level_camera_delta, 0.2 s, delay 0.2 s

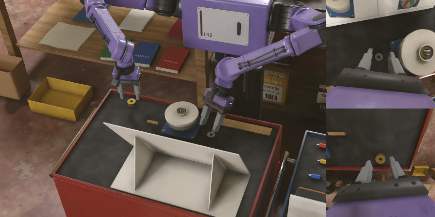R -233 1354 1520, 0 100 0, -98 0 19, 51. L 53 1347 1329, -33 88 -34, -71 0 70, 46. Base. Camera 1403, -6 69 73, 100 8 0

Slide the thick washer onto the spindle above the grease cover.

R500500500 L500504500500500500500 B500500500
